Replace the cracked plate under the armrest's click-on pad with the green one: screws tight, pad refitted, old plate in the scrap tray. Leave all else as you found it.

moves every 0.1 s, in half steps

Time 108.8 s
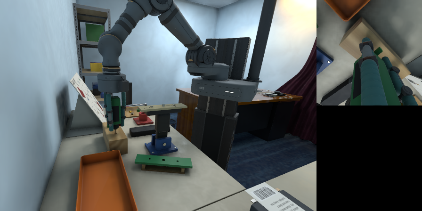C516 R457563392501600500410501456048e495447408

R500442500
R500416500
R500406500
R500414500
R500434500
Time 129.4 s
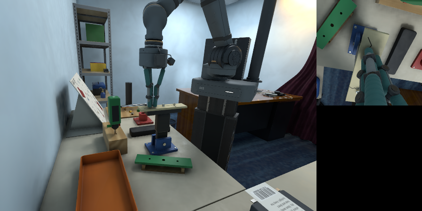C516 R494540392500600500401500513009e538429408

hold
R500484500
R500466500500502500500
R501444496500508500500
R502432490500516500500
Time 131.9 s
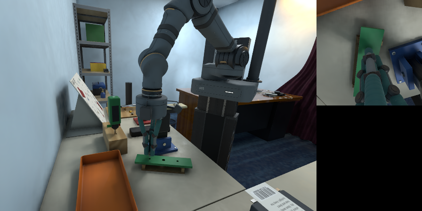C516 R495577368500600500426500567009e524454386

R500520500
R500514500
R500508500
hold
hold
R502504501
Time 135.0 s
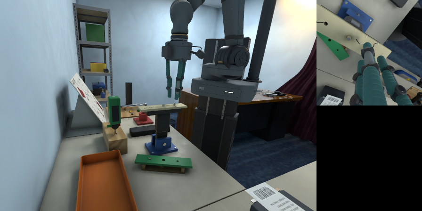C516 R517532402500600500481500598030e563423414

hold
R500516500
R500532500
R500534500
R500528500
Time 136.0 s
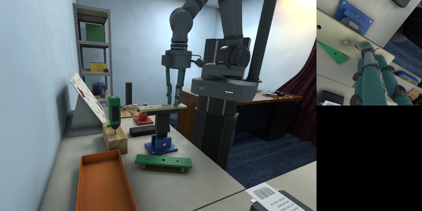C516 R518539402500600500482500598027e558424413

hold
hold
hold
hold
hold
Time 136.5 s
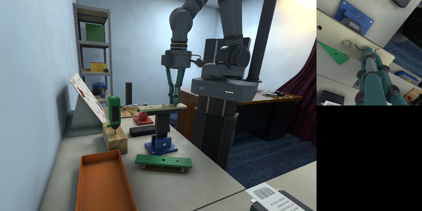C516 R517539402500600500482500598010e558424413

hold
hold
hold
hold
hold
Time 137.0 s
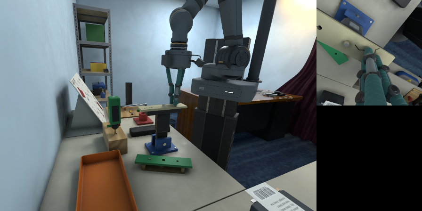C516 R517539402500600500482500598009e558424413

R502484501
R501464498
R500442496499508502500
R500432489500518500500
R501456475500522500500
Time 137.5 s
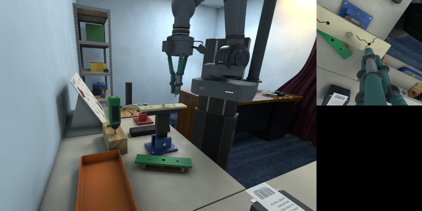C516 R518528401500600500488500599009e566422415

R501492460501526498500
R502534445501526498500
R502566436500526500500
R502582434499526502500
R502586436499526504500e457536446
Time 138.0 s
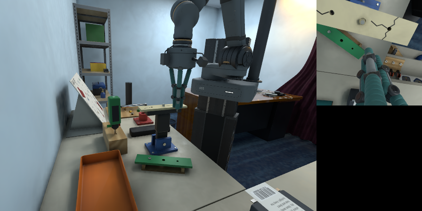C516 R519538386501600502513498599009e558426406

R503588437497526503500e462548444
R503590437497528503500e463554442
R503592439497528503500e461556442
R501590442497526503500e463562442
R501576460497522501500e472556457
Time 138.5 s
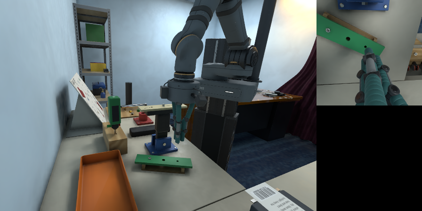C516 R520566369501600501540499592009e547441390

R500556478497516501500
R498530493497510501500
R499510497
R500500500499500502500
R500500500
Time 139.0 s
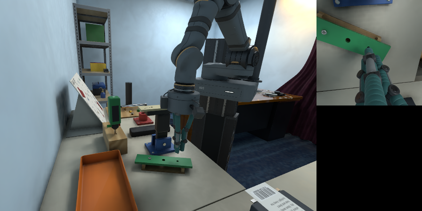C516 R520571367500600500545500589009e544447386

R500500500
R500502500
R501516498
R501532496
R501532496500498500500
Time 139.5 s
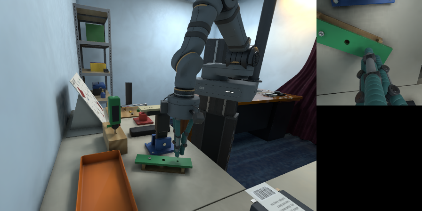C516 R520576366500600500545500589009e543449384

R501526498
R500518500
R500514500
R500508500
hold
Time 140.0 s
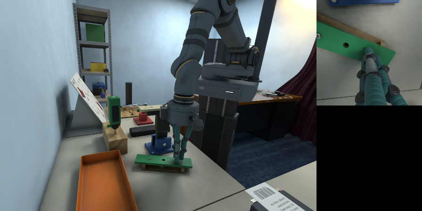C516 R520580366500600500544500590009e541453383

hold
hold
R500504500
R500508500500500500510
R500508500500500500509
hold
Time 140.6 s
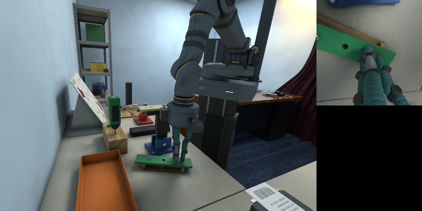C516 R520581366500600500544500590019e540454382

hold
hold
hold
R498470499500492500540
R498438499500484500540
R500416504501476498540
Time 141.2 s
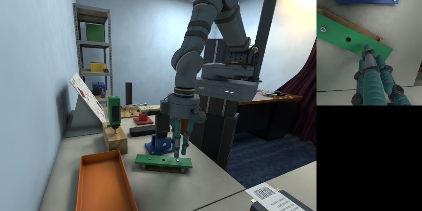C516 R520574366500600500539500592023e543449384

R499406508501470498540
R496402511501470498540
R493404517501468498540
R490406524501468498539
R487408533501468498500
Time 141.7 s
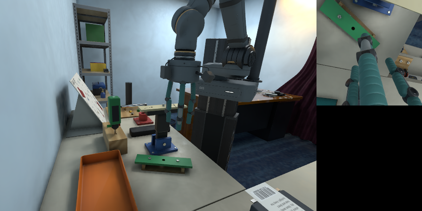C516 R518545371500600500508500600070e552432395

R479418548501468498500
R471432562503468499500
R465452577503468499500
R462472586501468498500
R463486584501468498500
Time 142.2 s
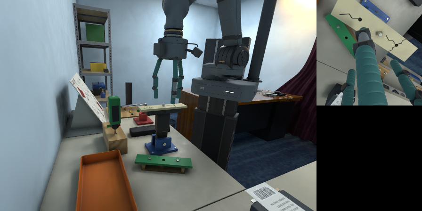C516 R509531390500600500477500597086e555425408

R466496575503470499500
R478510551502474501500
R490520526500480500500
R496514509
R499504502503498499500
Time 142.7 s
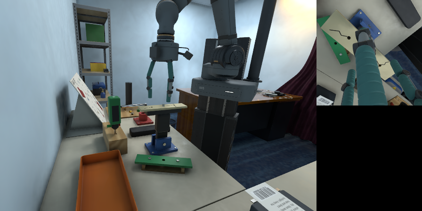C516 R505534400500600500460500592086e551424412

R500500500
hold
R500504500
R502518501499500502500
R502532501499498502491
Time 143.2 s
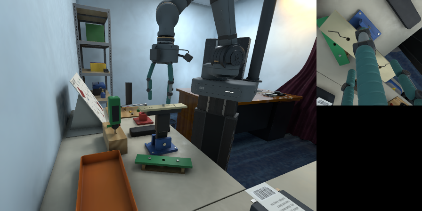C516 R505536400500600500460500592086e550425412

R502536501
R500532500
R500520500
R500506500
hold
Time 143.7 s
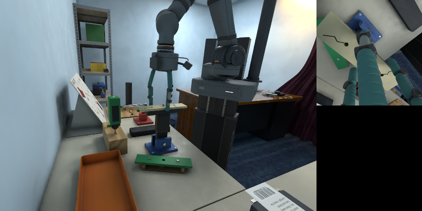C516 R505542400500600500459500591077e546427411

R500498500500500500460
R500500500500500500460
R500500500500500500460
R500500500500500500460
R500500500500500500460
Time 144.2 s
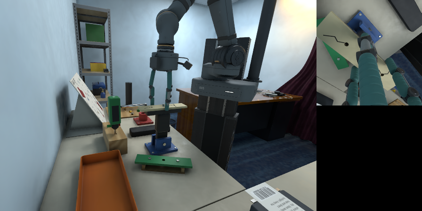C516 R505542400500600500459500591066e546426411

R500500500500500500490
R500500500500500500490
R500500500500500500490
hold
hold
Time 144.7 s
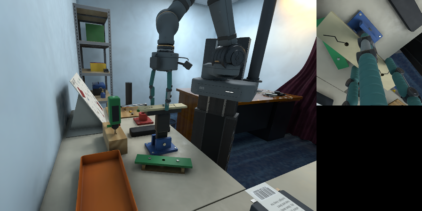C516 R505542400500600500459500591065e546426411

hold
hold
R500486500
R500468500500502500500
R499448497500512500500
R495436491500524500500
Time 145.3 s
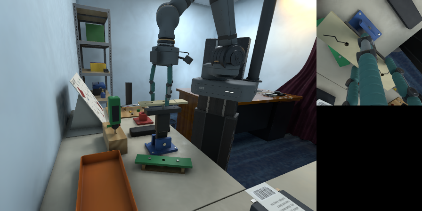C516 R505535399500600500463500593065e550425412

R485444477500530500500
R475460460500534500500
R467488448500536500500
R463514442500536500500
R461530442497536501500
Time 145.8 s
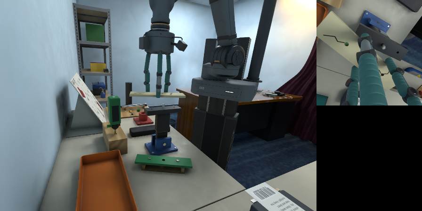C516 R498528388500600501495499600065e546426408

R463536442497536501500
R464538445499536502500e459536462
R464540445499536502500e463540462
R464540445497536503500
R464540445497534503500
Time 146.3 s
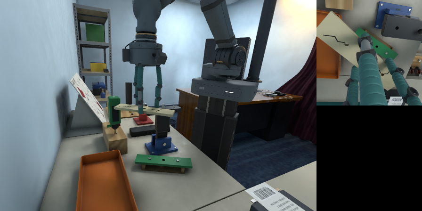C516 R488539373500600501529499596065e534436397

R464540445499534502500
R462542444499536502500
R462542444497536501500
R464540445497536503500
R463540447499536504500
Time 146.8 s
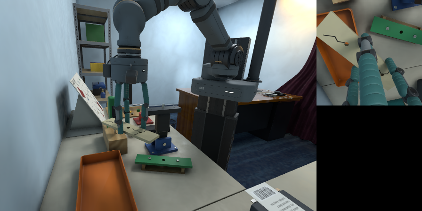C516 R479550358500600501560499580065e523449387

R464542445499536502500
R463546447497536501500
R464548449497536501500
R467550453497536503500
R472554457497534503500
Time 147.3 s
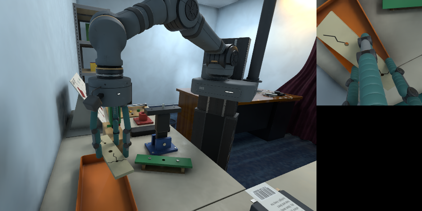C516 R470562344500600501583499555065e513467377

R479556470497530501500
R487550484499524502500
R494528493
R498508499497504501500
hold
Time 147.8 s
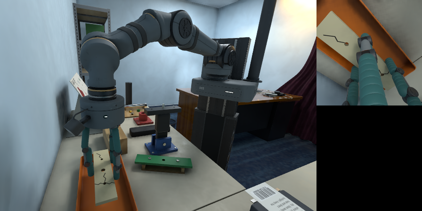C516 R467572339500600500592500540065e510477374

R499500502500500500500
hold
R501504498
R497522501
R494544504
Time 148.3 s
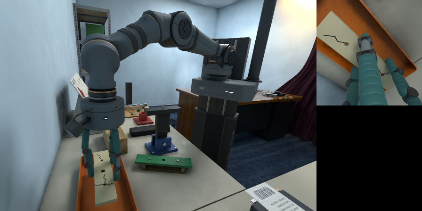C516 R467573339500600500592500540065e509479374

R495558502
R497556501500500500500
R500542500
R500528500500500500513
R500514500
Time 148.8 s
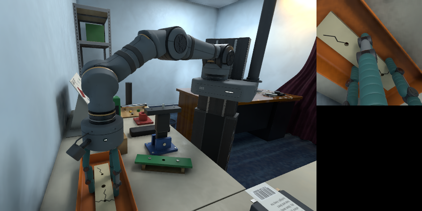C516 R466587340500600501592499540067e507488374

hold
hold
hold
hold
R500472500
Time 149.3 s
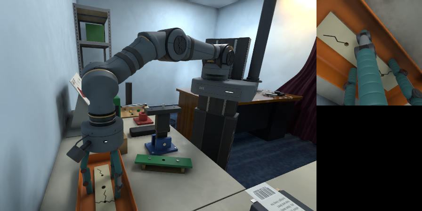C516 R466587340500600501592499539078e507488374

R500444500500498500508
R505434504500488500500
R512438509500478500500
R524448516500470500500
R537460525501468498500
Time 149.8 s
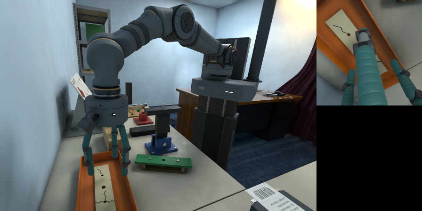C516 R470571342500600500583500556086e511473376

R548474532501466498500e542450514
R553484536500466500500
R554492537502466501500
R552498538503466499500
R552502538503466499500
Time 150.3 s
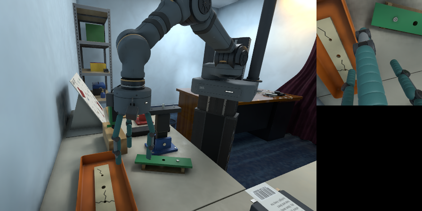C516 R484568352499600500560501580086e522460380

R552504538503466499500
R554506537501466498500
R553506536501466498500
R553506536503468499500
R552508538503468499500
